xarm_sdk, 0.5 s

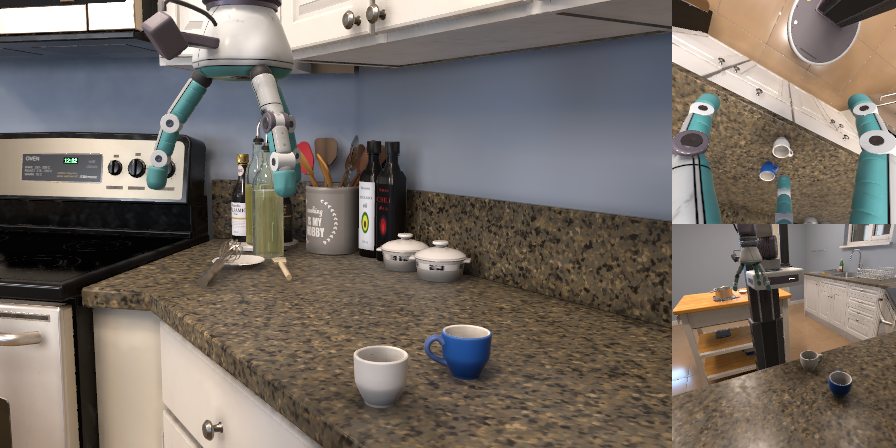R 322 -142 270, 0 0 -100, 0 100 0, 119, tips 0 -69 123, 59 34 123, -59 34 123. Camera 108 -636 306, 51 85 -14, 86 -52 0
arm.set_servo_cartesian([322.2, -142.0, 270.4, -180.0, 0.0, 180.0])
arm.set_gripper_position(850)
arm.move_thumb(0.0, -68.5, 123.2)
arm.move_index(59.2, 34.2, 123.3)
arm.move_middle(-59.2, 34.2, 123.3)

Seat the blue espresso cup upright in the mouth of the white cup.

arm.set_servo_cartesian([345.7, -131.9, 257.9, -179.2, 2.8, 171.2])
arm.set_gripper_position(798)
arm.move_thumb(0.0, -62.6, 123.4)
arm.move_index(53.6, 31.3, 123.5)
arm.move_middle(-53.6, 31.3, 123.5)
